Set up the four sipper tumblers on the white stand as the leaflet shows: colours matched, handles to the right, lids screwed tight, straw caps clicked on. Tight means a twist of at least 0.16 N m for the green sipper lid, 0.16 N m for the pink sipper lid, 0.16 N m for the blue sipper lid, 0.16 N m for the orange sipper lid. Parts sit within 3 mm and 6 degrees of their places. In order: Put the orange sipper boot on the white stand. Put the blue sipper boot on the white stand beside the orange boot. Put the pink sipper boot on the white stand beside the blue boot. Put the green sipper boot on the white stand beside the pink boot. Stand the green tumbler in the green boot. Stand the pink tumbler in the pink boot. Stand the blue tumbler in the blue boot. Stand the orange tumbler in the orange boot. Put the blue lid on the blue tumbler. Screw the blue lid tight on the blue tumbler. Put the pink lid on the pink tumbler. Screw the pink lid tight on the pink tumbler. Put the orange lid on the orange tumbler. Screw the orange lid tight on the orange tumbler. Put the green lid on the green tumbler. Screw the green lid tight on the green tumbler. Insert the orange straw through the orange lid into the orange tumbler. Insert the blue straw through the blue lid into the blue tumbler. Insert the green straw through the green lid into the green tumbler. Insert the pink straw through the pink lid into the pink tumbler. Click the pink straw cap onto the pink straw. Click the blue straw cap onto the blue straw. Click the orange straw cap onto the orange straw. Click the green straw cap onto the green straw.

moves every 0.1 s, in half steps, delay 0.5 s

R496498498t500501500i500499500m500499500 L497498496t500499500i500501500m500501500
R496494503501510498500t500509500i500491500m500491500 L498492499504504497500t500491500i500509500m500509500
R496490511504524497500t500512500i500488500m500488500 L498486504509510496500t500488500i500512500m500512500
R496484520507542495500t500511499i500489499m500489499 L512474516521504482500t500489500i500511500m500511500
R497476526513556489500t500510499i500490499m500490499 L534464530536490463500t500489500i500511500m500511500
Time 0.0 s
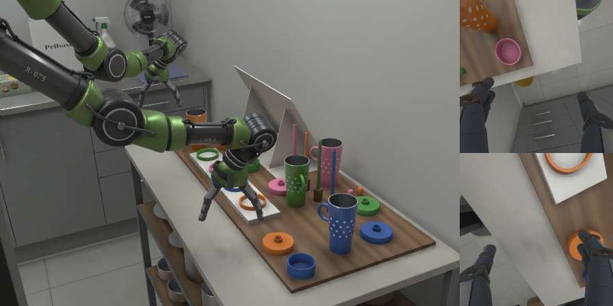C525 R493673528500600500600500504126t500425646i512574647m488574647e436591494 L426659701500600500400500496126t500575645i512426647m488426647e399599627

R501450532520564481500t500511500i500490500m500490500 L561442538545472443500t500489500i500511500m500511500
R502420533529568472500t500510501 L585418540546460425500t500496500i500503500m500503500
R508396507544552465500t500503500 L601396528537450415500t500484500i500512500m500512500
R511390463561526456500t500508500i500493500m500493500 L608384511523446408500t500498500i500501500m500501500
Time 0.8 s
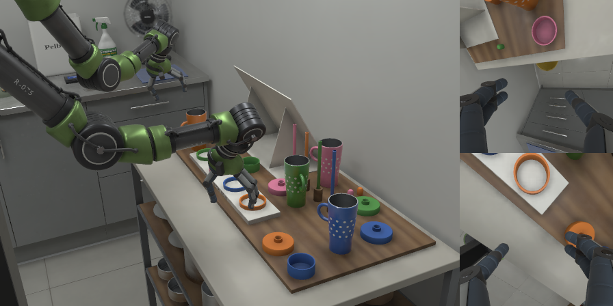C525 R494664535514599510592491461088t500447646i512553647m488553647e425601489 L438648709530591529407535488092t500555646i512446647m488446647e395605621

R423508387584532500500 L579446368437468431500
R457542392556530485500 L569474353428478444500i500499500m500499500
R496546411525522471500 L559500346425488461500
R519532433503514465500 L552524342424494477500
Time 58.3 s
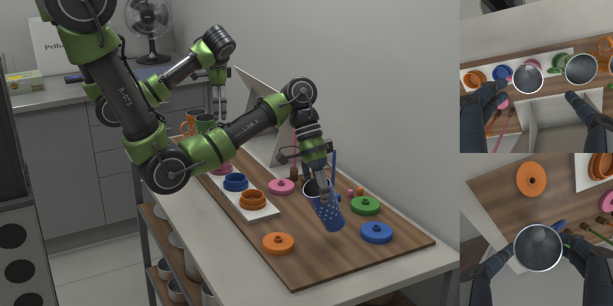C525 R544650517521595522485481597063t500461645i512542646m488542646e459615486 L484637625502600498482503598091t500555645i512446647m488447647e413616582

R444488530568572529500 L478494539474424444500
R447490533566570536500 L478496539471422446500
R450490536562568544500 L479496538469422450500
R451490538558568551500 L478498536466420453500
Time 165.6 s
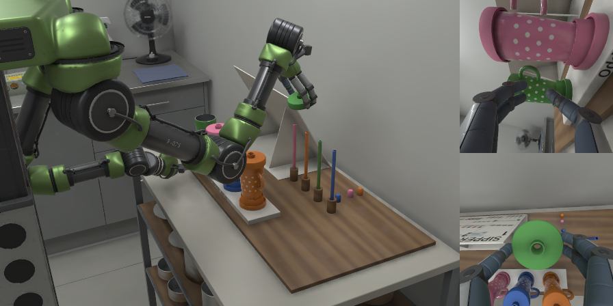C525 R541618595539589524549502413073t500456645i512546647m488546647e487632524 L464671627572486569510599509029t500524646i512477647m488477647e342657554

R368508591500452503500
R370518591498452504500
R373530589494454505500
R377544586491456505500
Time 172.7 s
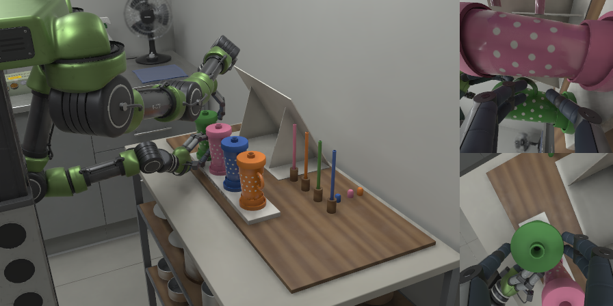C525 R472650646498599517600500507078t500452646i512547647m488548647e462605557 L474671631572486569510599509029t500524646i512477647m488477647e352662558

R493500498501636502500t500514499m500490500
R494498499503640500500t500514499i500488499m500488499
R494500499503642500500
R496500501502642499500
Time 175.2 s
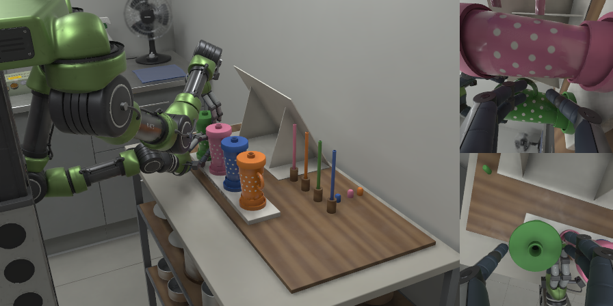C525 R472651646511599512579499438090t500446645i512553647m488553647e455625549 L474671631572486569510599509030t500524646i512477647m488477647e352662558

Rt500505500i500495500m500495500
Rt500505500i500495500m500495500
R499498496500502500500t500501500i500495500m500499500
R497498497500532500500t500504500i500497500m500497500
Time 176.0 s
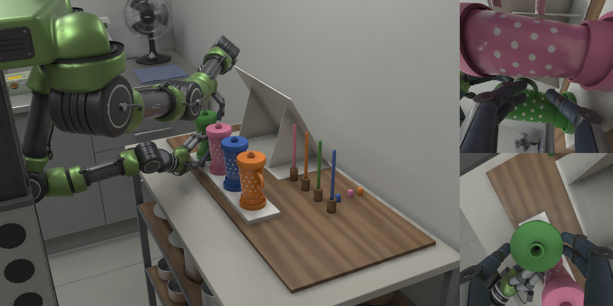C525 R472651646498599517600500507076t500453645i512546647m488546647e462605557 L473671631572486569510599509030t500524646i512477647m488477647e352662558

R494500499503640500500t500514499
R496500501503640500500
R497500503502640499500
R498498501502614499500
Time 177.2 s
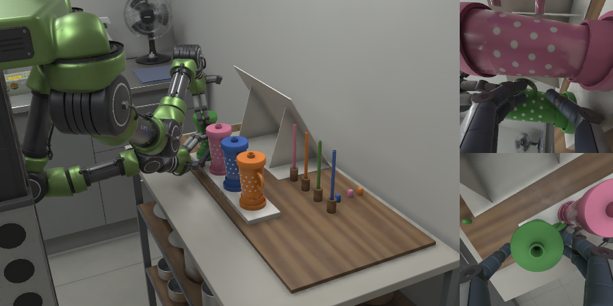C525 R472651646516599501502501400073t500455645i512545647m488545647e448628549 L473671631572486569510599509029t500524646i512477646m488477647e352662558

Rt500498500i500502500m500502500
R499496496500490500500t500497500i500503500m500503500
R499496496500450500500t500496500i500504500m500504500
R499498493500408500500t500494500i500506500m500506500
R502498493500376500500
R502498493501364502500 Li500501500
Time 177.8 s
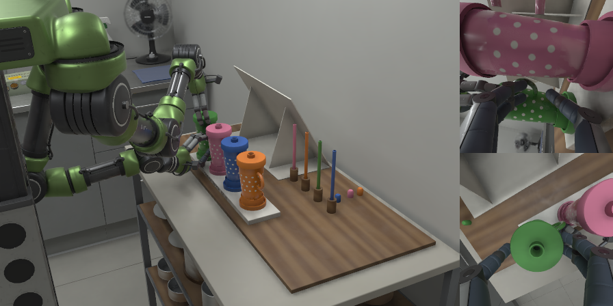C525 R472651647517599500501500400076t500453645i512546647m488546647e447627550 L473671631572486568510599509030t500524646i512477647m488477647e352662558

R502498496503358503500m500501500
R500496497503358503500
R500496497503362503500
R500496497501370502500t500504500i500497500m500497500
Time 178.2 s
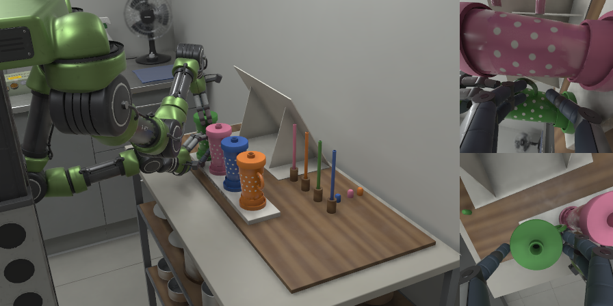C525 R472651646517599503523499403085t500448645i512550647m488550647e449628549 L473671631572486569510599509030t500524646i512477647m488477647e352662558

R499496496500406503500t500505500i500495500m500496500
R498498494500448503500t500505500m500495500
Rt500505500i500495500m500495500
Rt500505500i500495500m500495500
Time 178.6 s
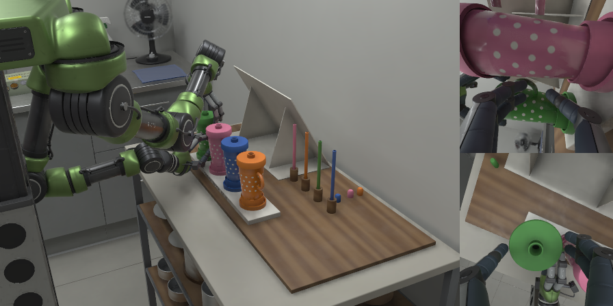C525 R472651646510599514586499448090t500446645i512553647m488553647e457622550 L474671631572486569510599509029t500524646i512477647m488477647e352662558

Rt500505500i500495500m500495500
R497498497500504500500t500501500i500501500m500495500
R499498498500538500500t500505500i500497500m500497500
R496498498500578500500t500510500i500492500m500494500
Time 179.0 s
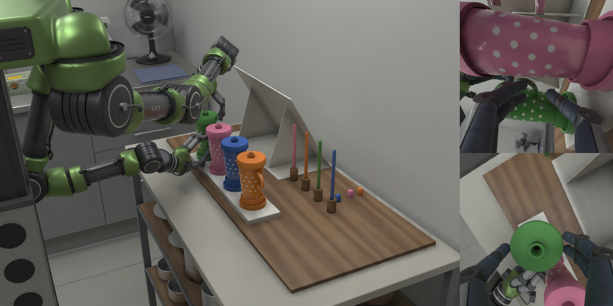C525 R472651646499599517600500505082t500450645i512549647m488550647e462607556 L474671631572486569510599509029t500524646i512477647m488477647e352662558

R495498497500612500500t500515499i500488500m500490500
R495498497500630500500
R496498498501638502500t500515498i500488499m500489499 Li500499500
R494498499503640500500t500515499
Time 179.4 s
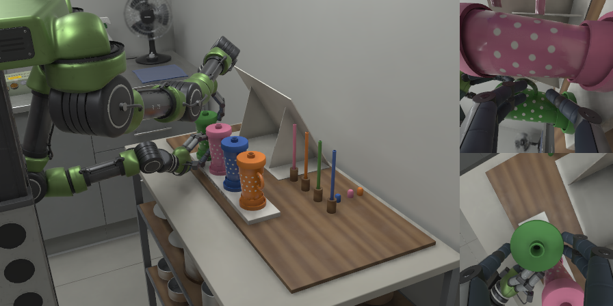C525 R472651646499599517600500507076t500453645i512547647m488546647e462606556 L474671631572486569510599509029t500524646i512477647m488477647e352662558

R494498499502640499500t500514499
R496498501502640499500
R497498503502610499500
R498498501503566497500
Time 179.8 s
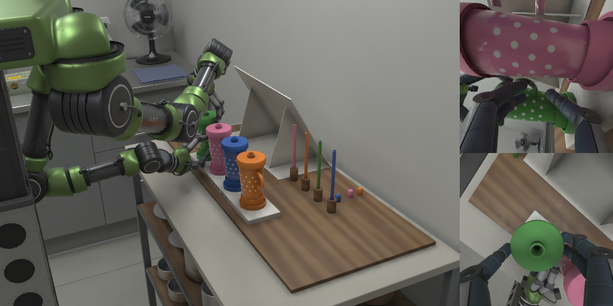C525 R472651646508599514589499455074t500455645i512546647m488546647e458620551 L473671631572486568510599509029t500524646i512478647m488477647e352662558

hold
hold
hold
hold
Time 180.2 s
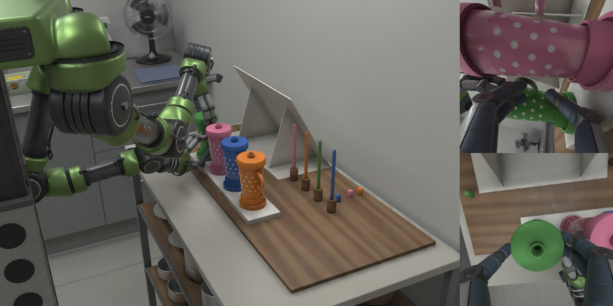C525 R472651646515599504529499404074t500455645i512546647m488545647e450628549 L473671631572486568510599509030t500524646i512477646m488477647e352662558

hold
hold
R498496494
R499496493
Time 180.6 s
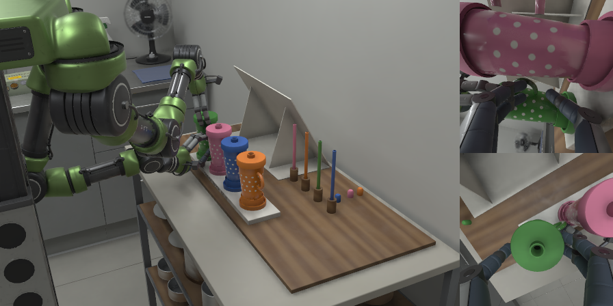C525 R472651647517599501501501400074t500455645i512546647m488546647e447628549 L474671631572486569510599509030t500524646i512477646m488477647e352662558

R499498493
hold
Li500500501
hold
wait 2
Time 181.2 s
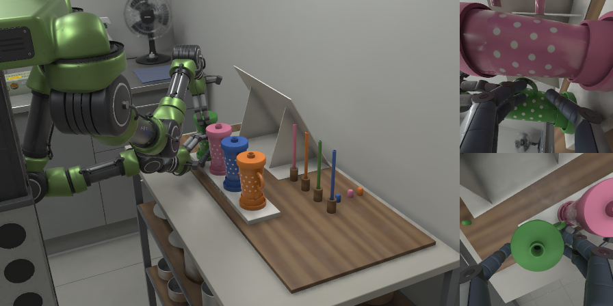C525 R472651646517599501501501400074t500455645i512546647m488545647e447628549 L474671631572486568510599509030t500524646i512477646m488477647e352662558

R499496496t500509500i500492500m500493500
Rt500502500i500498500m500498500 Li500500499
Rt500499500i500501500m500501500
R497496497500492500500t500498500i500503500m500503500
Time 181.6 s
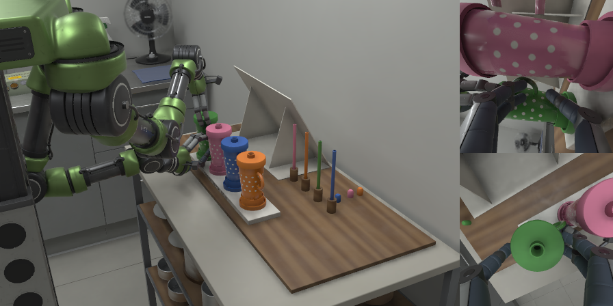C525 R472651646517599501501501400074t500455645i512546647m488545647e447628549 L473671631572486568510599509030t500524646i512477647m488477647e352662558

R499496496500456500500t500497500i500504500m500504500
R499496493500412500500t500494500i500505500m500505500
R502498493500378500500t500494500m500505500
R501498494501364502500i500503500
R502496496501358502500
R500496497501358502500
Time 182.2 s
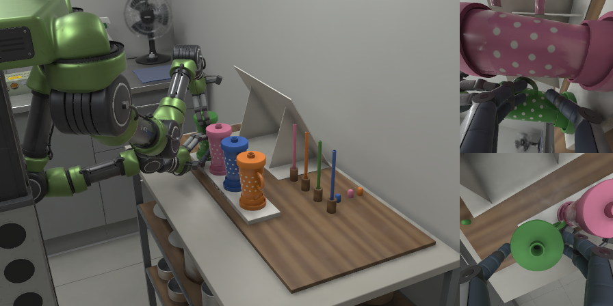C525 R472651646517599501504500400079t500452645i512548647m488548647e447628549 L474671631572486569510599509029t500524646i512477646m488477647e352662558

R499494498503362503500
R500496497503368503500t500503500i500498500m500498500
R499496496501402504500t500506500i500496500m500495500
R498496494500444503500i500496500
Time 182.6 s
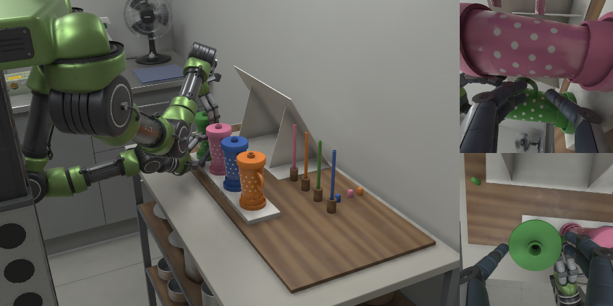C525 R472651645514599510564499423089t500446645i512552647m488553647e453628548 L474671631572486568510599509030t500524646i512477646m488477647e352662558

R496498495t500506500i500495500m500495500
R496498495500494500500t500506500i500495500m500495500
Rt500506500i500495500m500495500
R499498496500502500500t500501500i500499500m500499500
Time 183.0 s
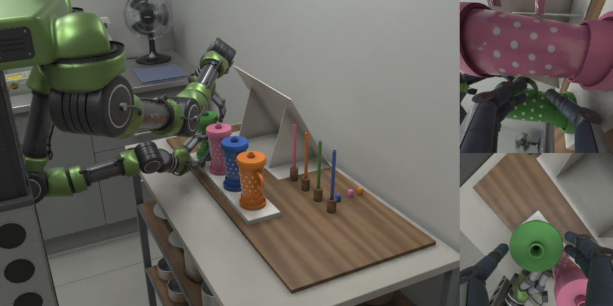C525 R472651646502599517600499491088t500447645i512552647m488552647e460615553 L474671631572486569510599509030t500524646i512477646m488477647e352662558

R499498498500534500500t500506500i500495500m500495500
R499500498500578500500t500512500i500491500m500491500
R495500497500614500500t500515499i500489500m500489500
R495500497500632500500
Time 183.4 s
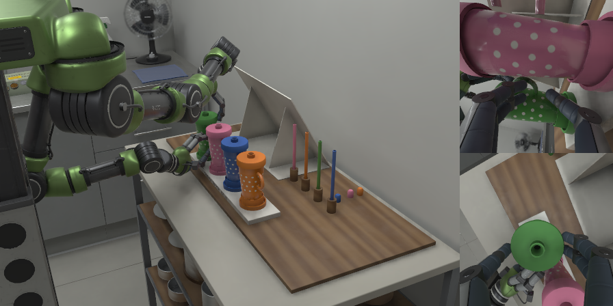C525 R472651646498599517600500507077t500454645i512548647m488547647e462607556 L474671631572486569510599509030t500524646i512477646m488477647e352662558

R495500497501640502500t500515498i500488499m500489499
R496500498503642500500 Li500500501
R497500500502642499500t500514499
R497500500502642499500
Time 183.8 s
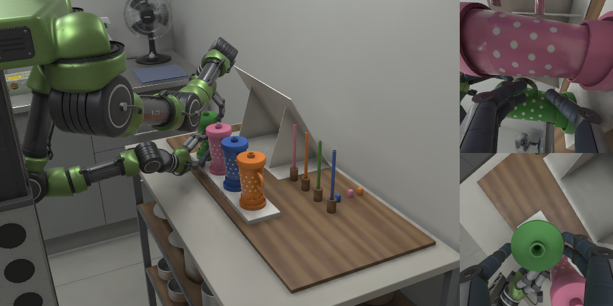C525 R472651646503599516598500483075t500455645i512547647m488546647e461612554 L474671631572486569510599509030t500524646i512477646m488477647e352662558

R498498501502610499500
R497498500503566497500
hold
R497498497500510497500
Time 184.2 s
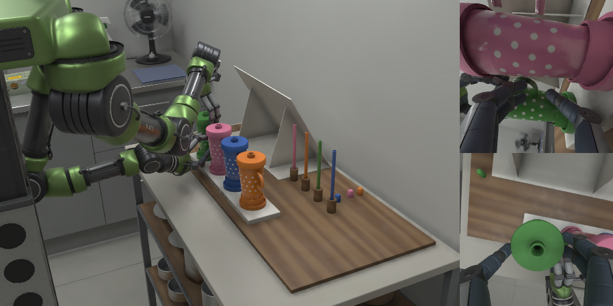C525 R472651646513599509557500418074t500455645i512546647m488545647e454626549 L473671631572486568510599509029t500524646i512477647m488477647e352662558

hold
hold
hold
R500496497t500510500i500493500m500493500
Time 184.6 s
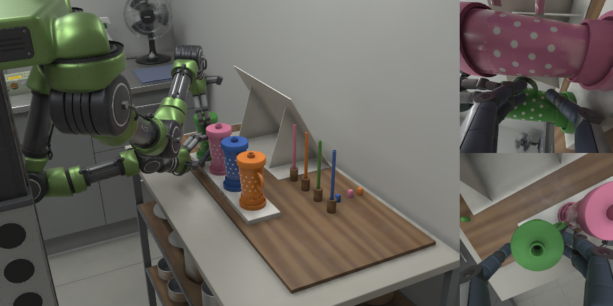C525 R472651646516599501503501400074t500455645i512546647m488545647e448628549 L473671631572486569510599509030t500524646i512477647m488477647e352662558

Rt500502500i500498500m500498500
Rt500499500i500501500m500501500 Li500499499
R499496496500492500500t500498500i500502500m500502500 Li500500499
R498496494500454500500t500497500i500503500m500504500
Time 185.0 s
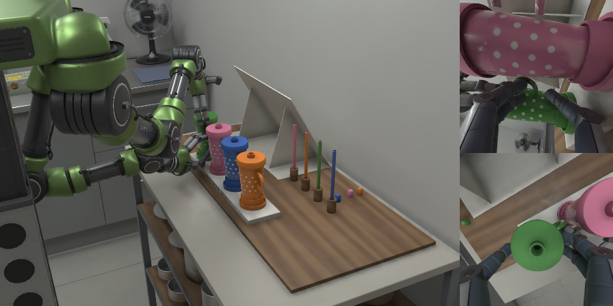C525 R472651646517599501501500400074t500455645i512546647m488545646e447628549 L474671631572486568510599509029t500524646i512477647m488477647e352662558

R499496493500412500500t500494500i500505500m500505500
R501498494500378500500t500493500i500505500m500505500
R501498494501364502500t500496500i500503500
R502498496501360502500m500502500
R502496496503358503500
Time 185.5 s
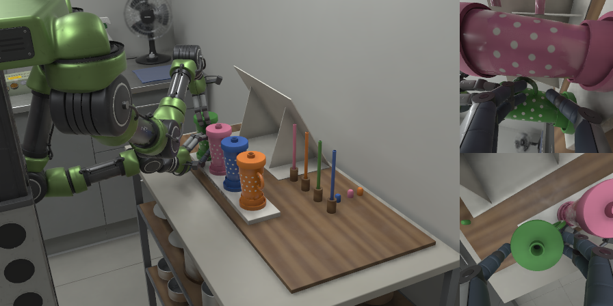C525 R472651646517599501504500400078t500452645i512548647m488547647e447628549 L474671631572486569510599509030t500524646i512477646m488477647e352662558

R500494497503362503500
R500494497503368503500t500503500i500498500m500498500
R497496497501402504500t500506500i500495500m500495500
R496498495500444503500
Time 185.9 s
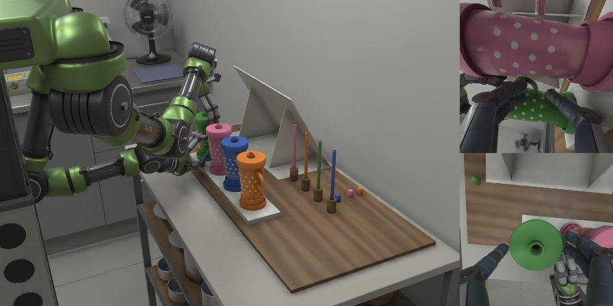C525 R472652645514599510564499423089t500446645i512553647m488552647e453628548 L474671631572486568510599509029t500524646i512477646m488477647e352662558

Rt500506500i500495500m500495500
R499498496500494500500t500506500i500495500m500495500
R499498496t500506500i500495500m500495500
Rt500502500i500499500m500499500
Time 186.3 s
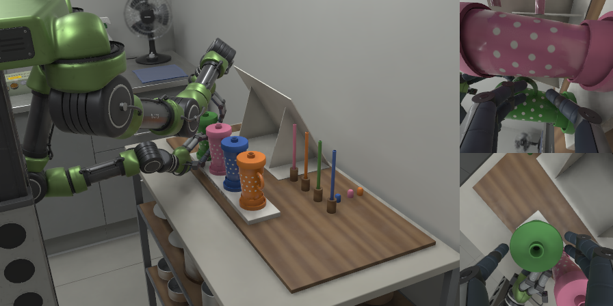C525 R472651646502599517600499491087t500448645i512552647m488552647e460615553 L474671631572486569510599509029t500524646i512477646m488477647e352662558

Rt500507500i500495500m500495500
R497498497500502500500t500513499i500491500m500491500
R497498497500532500500t500515499i500489500m500489500
R497498497500572500500i500488499m500488499
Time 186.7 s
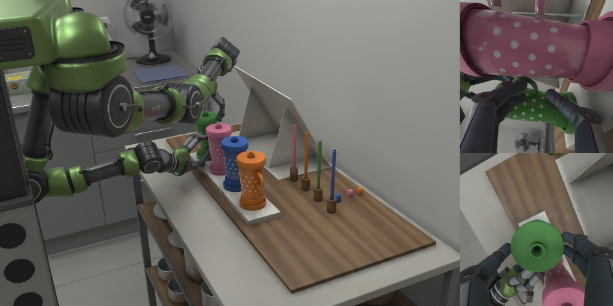C525 R472651646498599517600500507076t500454645i512547647m488547647e462607556 L474671631572486569510599509029t500524646i512477646m488477647e352662558

R496498495500604500500i500487499m500487499
R495498497500620500500 Li500500501
R495498497500626500500t500514499
R496500498503626500500
R496498501503616500500
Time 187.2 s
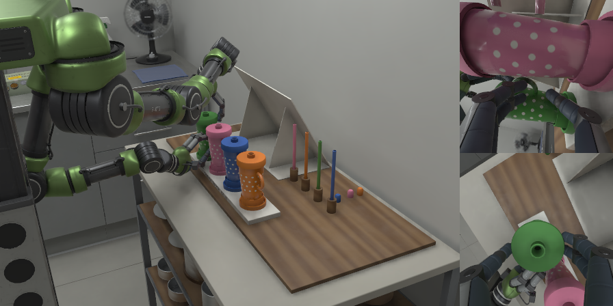C525 R472652646500599517600500498074t500456645i512547647m488546647e462608556 L474671631572486569510599509029t500524646i512477646m488477647e352662558

R497498500502600499500
R497498500502570499500 Li500499500
hold
hold
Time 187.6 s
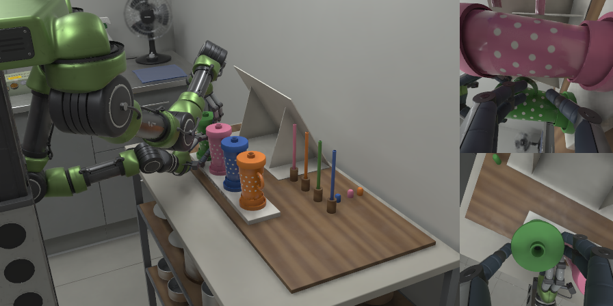C525 R472652646510599512577500436073t500456645i512546647m488546647e457623550 L473671631572486568510599509029t500524646i512477647m488477647e352662558

hold
hold
R499496496499496498500
R497496497499492498500
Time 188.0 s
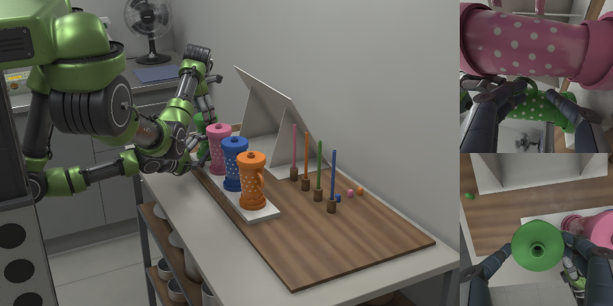C525 R472652646515599506534501406073t500455645i512546646m488546646e451629548 L473671631572486568510599509030t500524646i512477647m488477647e352662558

R497494497499492498500
R497494497500494500500 L499498498
R497496497 L488498492
R499498496t500511499i500491500m500491500 L473496483
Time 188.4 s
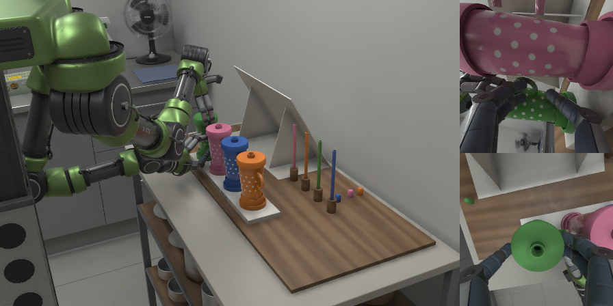C525 R472652646516599506531501405073t500455645i512546646m488546646e450629548 L473671631572486568510599509030t500524646i512477646m488477647e352662558

Rt500504500i500497500m500497500 L452490467502500499500
Rt500499500i500501500m500501500 L436482447503500497500i500501500
R497496497t500498500i500502500m500502500 L436464423
Rt500497500i500503500m500503500 L448448405502500496500
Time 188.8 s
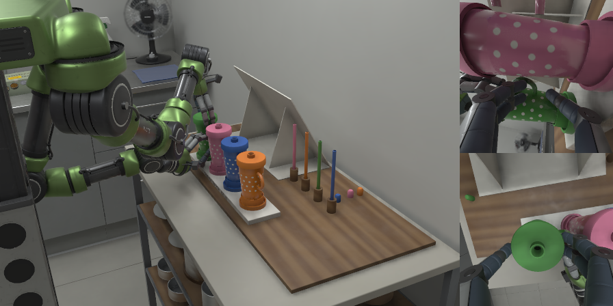C525 R472651646516599506535501406073t500455645i512546646m488546646e450629548 L473671631572486568510599509030t500524646i512476647m488477647e352662558

R497496497t500496500i500504500m500504500 L455442405502500499500
R500494497t500492500i500507500m500506500 L458448418500498500500
R500482497i500504500 L465466441
R505464493500500497500 L473482460498498501500
